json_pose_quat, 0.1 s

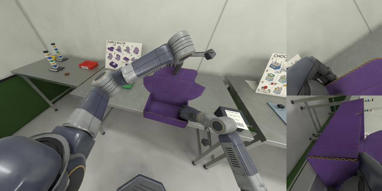R 547 -126 821, 69 -6 -72, 10 99 1, 5, tips 14 39 123, 20 58 124, 4 60 125, -13 61 121, -27 63 109. L 611 -2 1079, 28 -1 -96, -96 -7 -28, 7, tips 15 -34 125, 21 -57 126, 4 -56 126, -12 -55 122, -28 -59 110. Base. Head 17 43. Camera 109 24 1335, 70 22 -68, 29 -96 0
{"right": {"position": [0.547, -0.126, 0.821], "rotation": [0.373, 0.049, 0.926, -0.014], "gripper": 0.005, "thumb": [0.014, 0.039, 0.123], "index": [0.020, 0.058, 0.124], "middle": [0.004, 0.060, 0.125], "ring": [-0.013, 0.061, 0.121], "little": [-0.027, 0.063, 0.109]}, "left": {"position": [0.611, -0.002, 1.079], "rotation": [0.092, -0.725, 0.674, -0.106], "gripper": 0.007, "thumb": [0.015, -0.034, 0.125], "index": [0.021, -0.057, 0.126], "middle": [0.004, -0.056, 0.126], "ring": [-0.012, -0.055, 0.122], "little": [-0.028, -0.059, 0.110]}, "base": [0.000, 0.000, 0.000], "head": [0.299, 0.744]}

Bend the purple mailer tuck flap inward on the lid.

{"right": {"position": [0.549, -0.127, 0.807], "rotation": [0.382, 0.045, 0.923, -0.020], "gripper": 0.000, "thumb": [0.018, 0.053, 0.117], "index": [0.020, 0.052, 0.122], "middle": [0.004, 0.056, 0.123], "ring": [-0.013, 0.060, 0.121]}, "left": {"position": [0.613, -0.002, 1.078], "rotation": [0.091, -0.726, 0.674, -0.105], "gripper": 0.003, "thumb": [0.015, -0.033, 0.125], "index": [0.021, -0.052, 0.126], "middle": [0.004, -0.050, 0.126], "ring": [-0.013, -0.056, 0.122], "little": [-0.028, -0.061, 0.110]}}
